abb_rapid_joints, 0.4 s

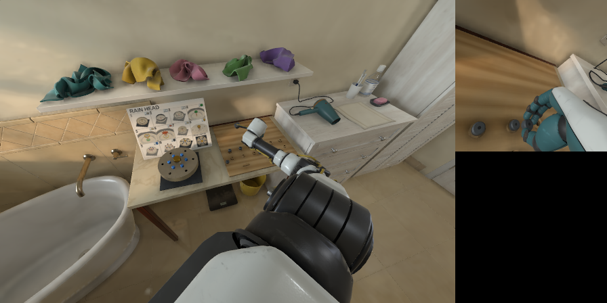R joints -1 50 78 17 -62 65, 382 -653 911, 0 -1 -100, 44 -90 1, 12, tips 15 34 124, 24 61 125, 6 61 125, -10 43 56, -22 42 51. Torso joints 458. Base. Head -47 48. Camera 43 -65 1558, 46 -49 -74, -73 -68 0
MoveAbsJ [-0.7,50.3,77.6,16.9,-61.9,65.4], vmax, fine, tool0;
g_MoveTo 12.0;
Set_thumb [14.9,34.3,123.6];
Set_index [23.7,61.2,124.9];
Set_middle [6.0,61.4,124.6];
Set_ring [-10.1,42.5,56.0];
Set_little [-22.0,41.8,50.9];
Set_torso [457.8];
Set_base [0.0,0.0,0.0];
Set_head [-47.0,48.0];

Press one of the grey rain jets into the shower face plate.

MoveAbsJ [3.7,40.4,88.4,8.1,-73.1,61.5], vmax, fine, tool0;
g_MoveTo 0.0;
Set_thumb [16.7,58.0,113.7];
Set_index [21.4,48.0,120.1];
Set_middle [5.8,50.3,119.1];
Set_ring [-10.6,42.0,56.5];
Set_little [-21.6,41.8,50.8];
